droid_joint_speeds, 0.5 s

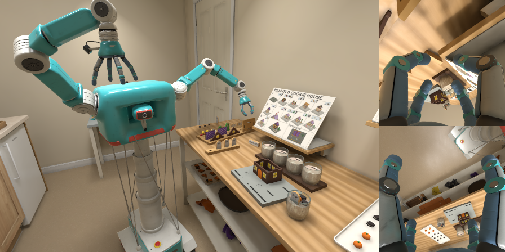R joints 131 62 -82 88 -48 110 151, 372 -195 531, 0 0 -100, 0 100 0, 126, tips 0 -73 123, 72 0 123, 0 72 123, -72 0 123. L joints 50 125 -103 82 -11 43 12, 227 754 181, 48 -4 -88, 6 100 -2, 47, tips 0 30 123, 30 0 123, 0 -30 124, -30 0 123. Torso joints 468. Base. Camera 1103 -404 598, -77 54 -33, 59 81 -5

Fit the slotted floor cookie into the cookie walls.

[0.00, 0.00, 0.00, 0.00, 0.00, 0.00, 0.00, 0.00, 0.000, 0.000, 0.000, 0.000, 0.000, 0.000, 0.000, 0.000, 0.000, 0.000, 0.000, 0.000, 0.39, -0.42, -1.36, -0.74, 1.74, 0.72, -1.37, 0.63, 0.000, 0.000, 0.000, 0.000, 0.000, 0.000, 0.000, 0.000, 0.000, 0.000, 0.000, 0.000, 0.000, 0.000, 0.000, 0.000]
